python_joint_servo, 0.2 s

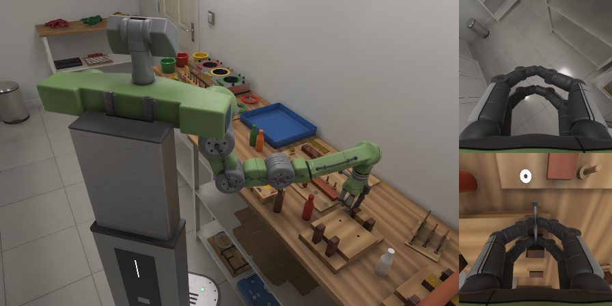R joints 73 17 65 28 125 141 96, 236 -694 69, 0 0 -100, 72 -69 0, 1, tips 19 -8 146, 18 9 147, -18 9 147, -18 -9 146. L joints 31 -21 55 113 46 -127 104, 460 418 184, 62 35 -70, 12 -93 -35, 0, tips 18 7 141, 18 -2 142, -18 -4 140, -18 4 140. Torso joints 667. Base. Camera -744 -408 961, 79 16 -59, 22 -97 4
right.servo_j([1.268, 0.290, 1.141, 0.480, 2.186, 2.465, 1.678])
right.gripper.move(0.001)
right.move_thumb(0.019, -0.008, 0.146)
right.move_index(0.018, 0.009, 0.147)
right.move_middle(-0.018, 0.009, 0.147)
right.move_ring(-0.018, -0.009, 0.146)
left.servo_j([0.541, -0.368, 0.956, 1.971, 0.804, -2.211, 1.820])
left.gripper.move(0.000)
left.move_thumb(0.018, 0.007, 0.141)
left.move_index(0.018, -0.002, 0.142)
left.move_middle(-0.018, -0.004, 0.140)
left.move_ring(-0.018, 0.004, 0.140)
torso.move(0.667)
base.move(0.000, 0.000, 0.000)

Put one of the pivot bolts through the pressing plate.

right.gripper.move(0.000)
right.move_thumb(0.019, -0.006, 0.146)
right.move_index(0.018, 0.006, 0.146)
right.move_middle(-0.018, 0.006, 0.146)
right.move_ring(-0.018, -0.006, 0.145)
left.move_thumb(0.018, 0.002, 0.138)
left.move_index(0.018, 0.008, 0.136)
left.move_middle(-0.018, 0.006, 0.136)
left.move_ring(-0.018, -0.006, 0.135)
